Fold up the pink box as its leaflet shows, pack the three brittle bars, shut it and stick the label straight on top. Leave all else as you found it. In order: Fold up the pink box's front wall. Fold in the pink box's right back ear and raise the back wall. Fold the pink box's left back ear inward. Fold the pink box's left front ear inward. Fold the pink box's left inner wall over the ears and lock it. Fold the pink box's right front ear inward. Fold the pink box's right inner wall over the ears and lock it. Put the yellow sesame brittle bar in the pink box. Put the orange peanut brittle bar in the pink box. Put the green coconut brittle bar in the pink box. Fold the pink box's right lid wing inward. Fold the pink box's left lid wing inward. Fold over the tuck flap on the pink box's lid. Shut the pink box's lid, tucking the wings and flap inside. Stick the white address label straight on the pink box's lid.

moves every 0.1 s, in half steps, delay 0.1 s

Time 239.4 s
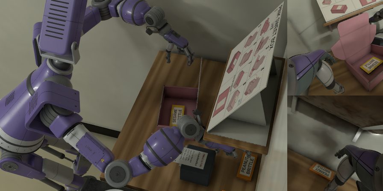C548 R571841489538592507588466466096t515488623i524605625m506606626r490540566e467834464 L526833605504596471406514532078t515500624i523407625m506406625r490460566e442806670

R536552511500502506500e520504529
R522560518503502517500e522498532
R512558519507500522500
R506554520507500522500
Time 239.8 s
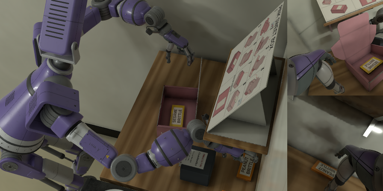C548 R578852491531595507590473466096t515488623i524605625m506606626r490540566e472835470 L526833605504596471406514532078t515500624i523407625m506406625r490460566e442806670

R503536514505500515500
R502518507503500508500
R501504501
hold
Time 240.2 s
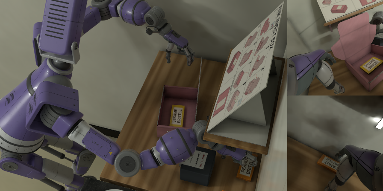C548 R578859494522597510592483465096t515488623i524605625m506606626r490540566e475834475 L526833605504596471406514532078t515500624i523407625m506406625r490460566e442806670

hold
hold
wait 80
R508506500502502510500
R516512501506504520500
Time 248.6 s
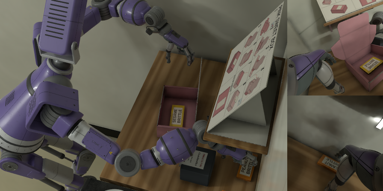C548 R578859494522597510592483465096t515488623i524605625m506606626r490540566e475834475 L526833605504596471406514532078t515500624i523407625m506406625r490460566e442806670

R519514504509506522500
R516516504508504518500
R510518501505502510500
R504518501502502504500
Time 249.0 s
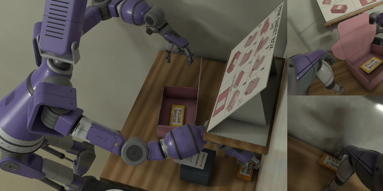C548 R581863495507598516592499462096t515488623i524605625m506606626r490540566e481828484 L526833605504596471406514532078t515500624i523407625m506406625r490460566e442806670

R501512499
R501504501500500500500
R500502500
hold
hold
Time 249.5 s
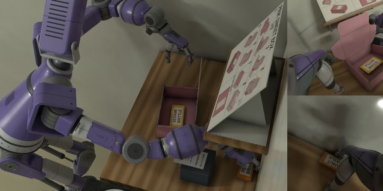C548 R582864495507598516592500461096t515488623i524605624m506607626r490540566e482828485 L526833605504596471406514532078t515500624i523407625m506406625r490460566e442806670

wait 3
R500502500t500511502i500495501m500495500
R500504500
Ri500501500
R500504500t500505500i500505499m500495500
Rt500504500
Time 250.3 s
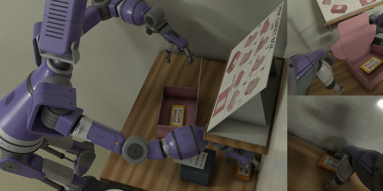C548 R582865495507598516592500461087t515498625i523598627m506602625r490540566e482828485 L526833605504596471406514532078t515500624i523407625m506406625r490460566e442806670

Rt500504500m500495500
Rt500505500m500495500
Rt500505500m500495500
Rt500504500m500495500
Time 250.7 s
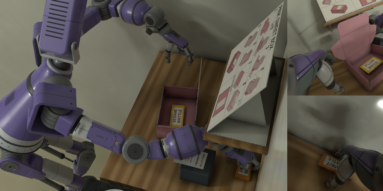C548 R582865495507598516592500461081t515505624i524604625m507597625r490540566e482828485 L526833605504596471406514532078t515500624i523407625m506406625r490460566e442806670

Rt500504500m500495500
Rt500504500m500495500
Rt500504500m500494500
Rt500504500
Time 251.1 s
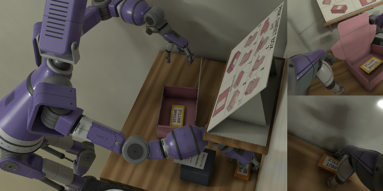C548 R582865494507598516592500461074t515509624i524604625m507594625r490540566e482828485 L526833605504596471406514532078t515500624i523407625m506406625r490460566e442806670

Rt500503500m499494501
Rt500503500m499495501
Rt500503500m500495500
Rm500495500
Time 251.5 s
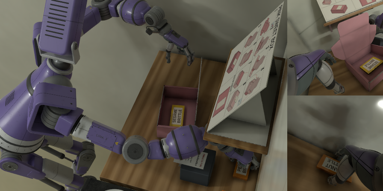C548 R582865494507598516592499461069t515513625i524604625m506590625r490540566e482828485 L526833605504596471406514532078t515500624i523407625m506406625r490460566e442806670

Rt500502500m500495500
Rt500502500m500495500
Rm500495500
Rt500502500m500495500
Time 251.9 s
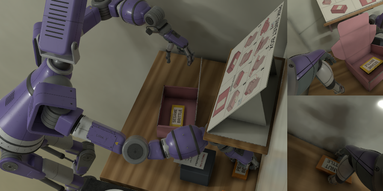C548 R582865494507598516592500461065t515515625i524604625m507586625r490540566e482828485 L526833605504596471406514532078t515500624i523407625m506406625r490460566e442806670

Rm500495500
Rt500502500m500499500
Rm499500500
Ri500496501m499498500
Rt500507499i500493502m499494500r500500498
Rt501512498i500492502m500492499r500500497
hold
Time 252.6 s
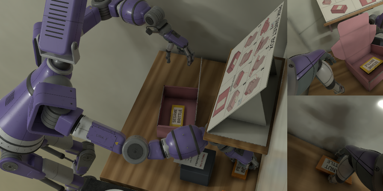C548 R582865495507598516592500461061t515517624i524600626m506585625r490540565e482828485 L526833605504596471406514532078t515500624i523407625m506406625r490460566e442806670

Ri500496501m500490499r500500497
Ri500497500r500500497
Rt500512498i500496500m500488498
R500500500t500515497i500496500m500487498r500500497
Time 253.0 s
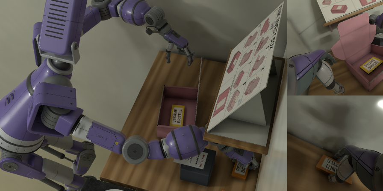C548 R582865495507598516592499461055t516519624i523593627m507585625r490541561e482828485 L526833605504596471406514532078t515500624i523407625m506406625r490460566e442806670

R500498500
Rt500516497i500497500m499486498r500501497
Rm499485498
hold
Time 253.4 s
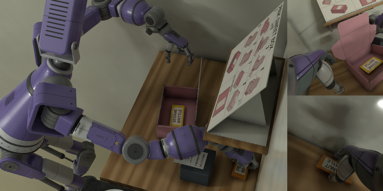C548 R582865495507598516592500461052t516520624i523589627m506585625r490541557e482828485 L526833605504596471406514532078t515500624i523407625m506406625r490460566e442806670

Rr499501499
hold
hold
R492478500494500486500t499516497i500499500m500484497r500501499
R483458501489500471500
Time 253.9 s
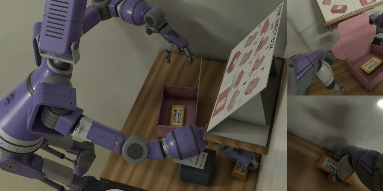C548 R581863495510598514592496461051t516520624i523588627m506585626r489543556e480829483 L526834605504596471406514532078t515500624i523407625m506406625r490460566e442806670

R480444495487500464500 L499500499
R484440491490500466500
R488438486492500471500
R487440482493498475500
